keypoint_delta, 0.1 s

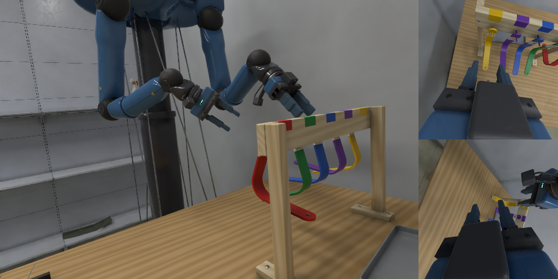R 65 43 777, 78 62 -3, 62 -78 -11, 44. L 258 31 690, 40 73 -55, -82 0 -58, 44. Base. Camera 1078, -1 12 99, 100 9 0

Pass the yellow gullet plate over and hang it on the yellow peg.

done
